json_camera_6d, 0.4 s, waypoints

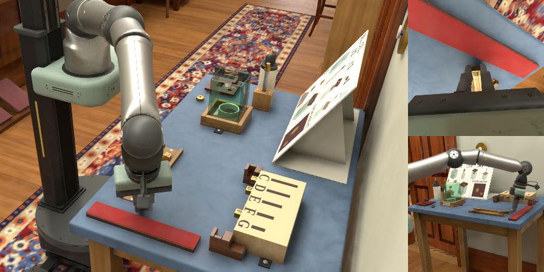R -131 149 980, -9 66 75, -98 9 -19, 15. Camera 1493, 7 -84 -54
{"arm": {"position": [-0.131, 0.149, 0.980], "rotation": [0.192, 0.746, -0.638, -0.977, 0.086, -0.194], "gripper": 0.015}}

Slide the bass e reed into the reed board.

{"arm": {"position": [-0.110, 0.121, 0.972], "rotation": [-0.117, 0.739, -0.663, -0.993, -0.097, 0.067], "gripper": 0.000}}
